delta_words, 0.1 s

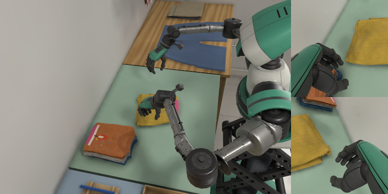R 15 914 1183, -1 100 0, -88 -1 -47, 34, tips 15 22 124, 21 71 125, 4 72 125, -12 72 121, -28 74 109. L -19 918 855, 0 100 0, 66 0 -75, 34, tips 15 -22 124, 21 -71 125, 4 -72 125, -13 -72 122, -27 -74 109. Base. Camera 1067, -4 68 73, 100 6 0

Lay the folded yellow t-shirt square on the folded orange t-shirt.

R left 14 down 2 near 10 ccw 4 open 1t500500500i500500500m500501499r500500500l500500500 L left 8 down 3 away 11 cw 4 open 1t500500500i500500500m500500500r500500500l500500500 B500500500
